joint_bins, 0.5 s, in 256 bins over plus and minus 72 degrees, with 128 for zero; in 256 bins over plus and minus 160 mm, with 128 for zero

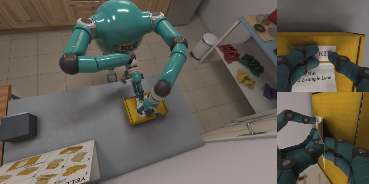R joints 129 52 -88 128 -144 90 106, 568 -25 109, 89 7 -46, -46 -3 -89, 0, tips 0 -5 145, 12 8 146, -12 7 146. L joints 136 32 -92 51 -65 77 -43, 656 -35 93, 14 -21 -97, -2 -98 21, 14, tips 0 17 145, 12 -15 146, -12 -13 144. Torso joints 349. Base. Camera 795 -228 798, -35 26 -90, 31 94 15

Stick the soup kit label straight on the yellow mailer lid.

128 128 128 128 128 128 128 0 128 120 131 128 136 132 128 135 131 128 128 128 128 128 128 128 37 128 128 128 128 127 128 128 125 129 128 128 128 128
